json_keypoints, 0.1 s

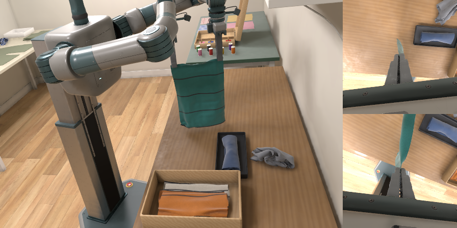R 392 143 364, 0 0 -100, 47 -88 0, 3. L 576 239 363, 1 -1 -100, 47 -89 1, 3. Base. Camera 990 -1083 895, -41 77 -50, 91 40 -13
{"right": {"points": [391.8, 143.2, 483.7, 386.4, 153.3, 363.7, 397.2, 133.2, 363.7]}, "left": {"points": [575.3, 240.0, 483.3, 581.3, 229.3, 363.4, 570.7, 249.4, 363.2]}, "base": [0.0, 0.0, 0.000]}

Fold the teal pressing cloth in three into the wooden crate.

{"right": {"points": [401.3, 119.6, 510.8, 394.9, 130.5, 390.8, 407.3, 108.7, 390.8]}, "left": {"points": [582.4, 221.3, 510.2, 589.4, 209.3, 390.3, 576.6, 231.7, 390.1]}}
